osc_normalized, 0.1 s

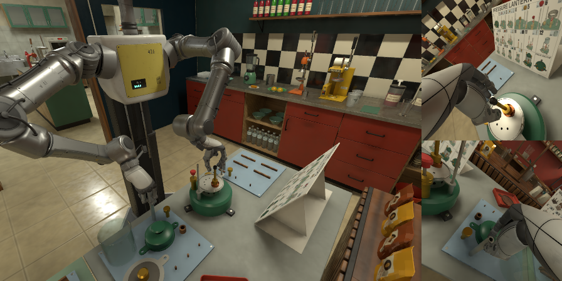R 423 -243 121, 1 0 -100, 100 0 1, 1, tips 17 39 134, 18 65 135, 7 47 74, -11 43 65. L 547 0 210, 0 0 -100, -26 -97 0, 33, tips 14 -26 134, 26 -75 136, 7 -75 135, -11 -43 71. Base. Camera 980 -506 700, -59 65 -48, 74 67 0

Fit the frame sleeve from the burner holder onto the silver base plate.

[0.000, 0.000, 0.000, 0.000, 0.000, 0.000, 1.00, 0.000, 0.000, 0.000, 0.000, 0.000, 0.000, 0.000, 0.000, 0.000, 0.000, 0.000, 0.000, 0.001, -0.001, 0.008, 0.000, 0.000, 0.000, 0.36, 0.000, 0.000, 0.000, 0.000, 0.000, 0.000, 0.000, 0.000, 0.000, 0.000, 0.000, 0.000, 0.000, 0.000, 0.000]
